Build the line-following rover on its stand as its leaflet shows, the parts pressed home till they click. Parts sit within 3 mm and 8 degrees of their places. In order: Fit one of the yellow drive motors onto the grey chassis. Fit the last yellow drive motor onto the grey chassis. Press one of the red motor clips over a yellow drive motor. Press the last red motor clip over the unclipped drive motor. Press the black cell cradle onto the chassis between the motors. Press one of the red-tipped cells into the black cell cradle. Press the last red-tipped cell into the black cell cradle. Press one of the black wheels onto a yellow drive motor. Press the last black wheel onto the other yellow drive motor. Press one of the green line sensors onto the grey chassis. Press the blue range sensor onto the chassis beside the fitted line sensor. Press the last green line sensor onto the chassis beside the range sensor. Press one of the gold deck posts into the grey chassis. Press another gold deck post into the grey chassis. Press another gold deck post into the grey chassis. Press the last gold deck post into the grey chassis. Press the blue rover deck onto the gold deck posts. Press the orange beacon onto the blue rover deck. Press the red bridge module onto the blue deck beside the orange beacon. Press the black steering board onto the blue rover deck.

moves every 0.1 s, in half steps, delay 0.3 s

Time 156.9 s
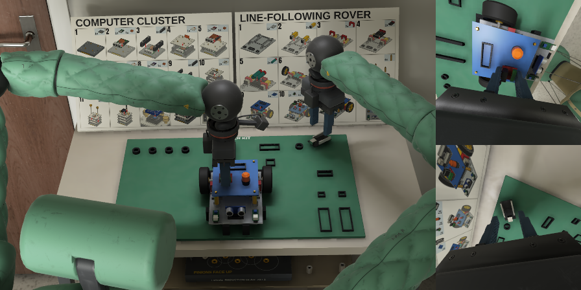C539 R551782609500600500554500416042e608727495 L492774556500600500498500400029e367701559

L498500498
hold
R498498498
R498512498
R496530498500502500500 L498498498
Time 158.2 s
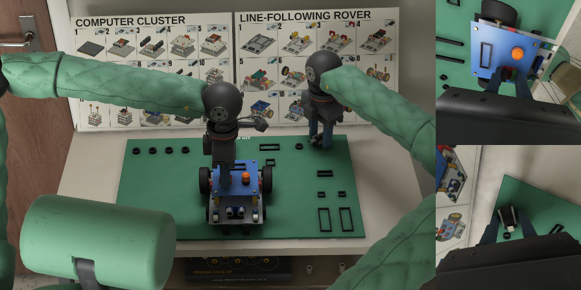C539 R551792609500600500554500416042e608732496 L492775556500600500498500400029e367702559

R498496498500500500466
hold
hold
hold
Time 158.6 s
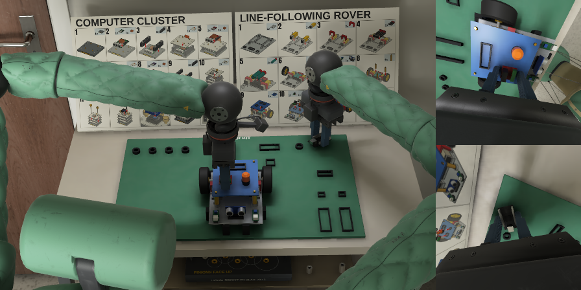C539 R551792609500600500554500416029e608732496 L492775556500600500498500400039e367702560

hold
R496468498 L498470498
R492442495500502500500 L490444499
R466424475500510500500 L450436502e453486486
R436428451500518500500 L404448505500500500521e410494479
R413436437500524498500 L374464510e384508475
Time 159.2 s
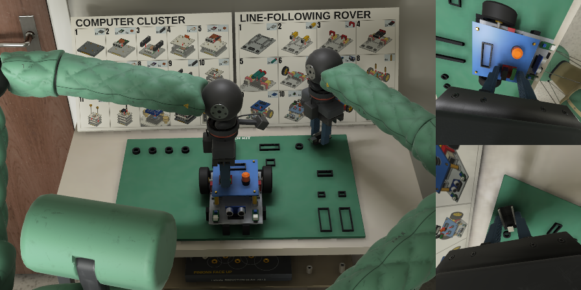C539 R551789609500600500554500416029e608732495 L492772556500600500498500400039e366701559

R404448431500530500500 L366480510e377522471
R402460429498532500500e488474505 L366490510500500500500e377530467
R402466427498534502500e485474507 L368494510e377534461
R400470426498534502500e481474512 L368494510e380536455
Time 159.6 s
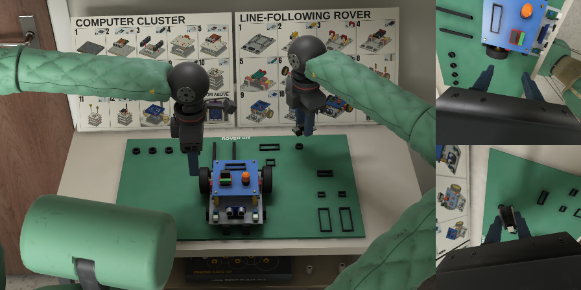C539 R538775599500600500541500409029e608724493 L472763557500600500498500400060e349698554

R398476424500532502500 L368496510e386542451
R396484424500530500500 L384496509e402538453
R402494427500528500500 L410498507e427530462
R421512440498522500500 L450496504
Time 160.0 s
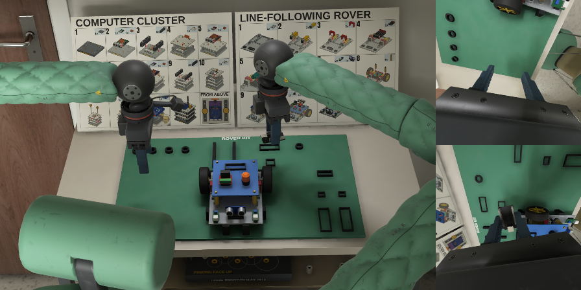C539 R517769583500600500518500402029e607718493 L444762559501600500498500400060e322703544

R449524460498516502500 L486496499
R476520478 L504498498
hold
R500498496
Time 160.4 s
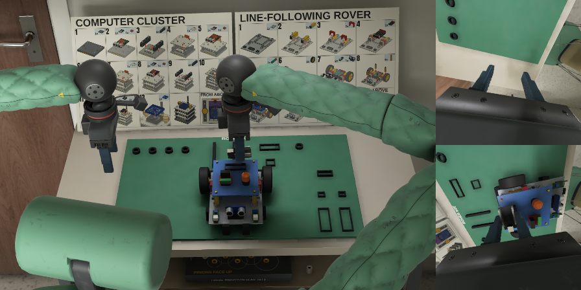C539 R499769569501600500500500400029e602712495 L428761560501600500498500400060e305709534

hold
hold
hold
R504500500 L504496498
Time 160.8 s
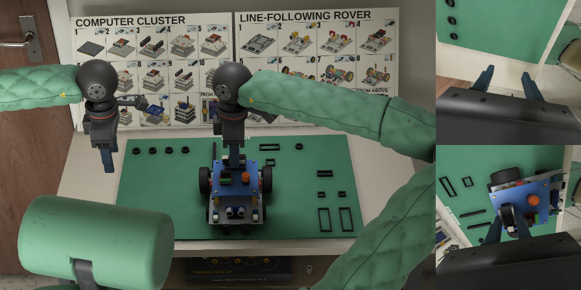C539 R497771568499600500498500400029e602713497 L428762560500600500498500400060e305709534

L506496498
R504498498
hold
hold
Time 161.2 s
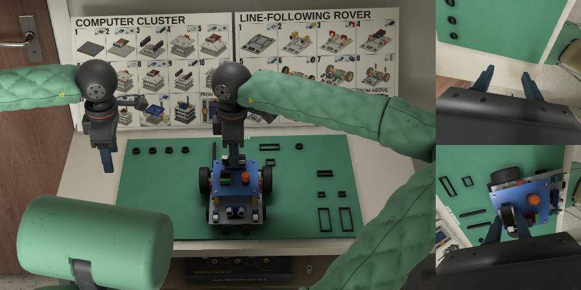C539 R497771568500600500498500400029e601713497 L428762560500600500498500400060e305709534

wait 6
R502502498
R502508498
R502512498500502500500
R502512498
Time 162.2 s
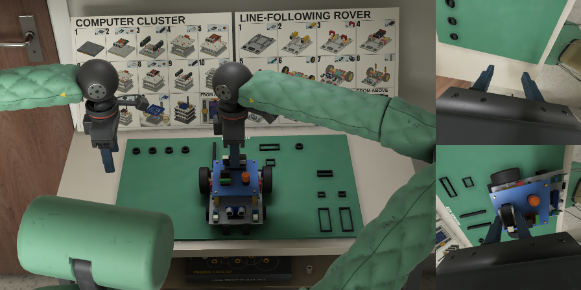C539 R497771568499600500498500400029e602713497 L428761560500600500498500400060e305709534

R500512498
R500510498
R500506498
hold
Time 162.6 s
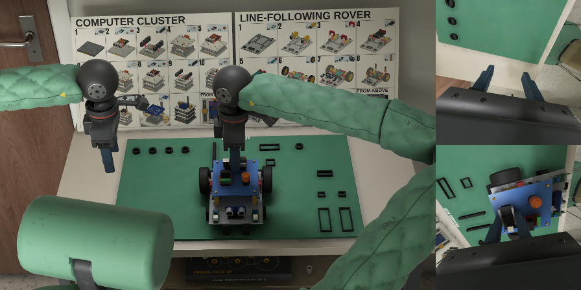C539 R497774568500600500497500400029e602715497 L428761560500600500498500400060e305709534

R500504498500500500500
hold
R500506498
R500512498
R500518498
R500526498
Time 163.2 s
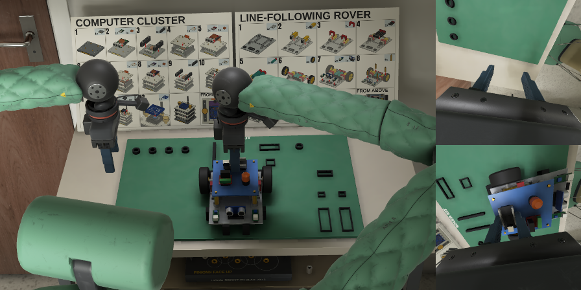C539 R497775568500600500497500400029e602715497 L428761560500600500498500400060e305709534

R500532498
R500532498
hold
hold
hold
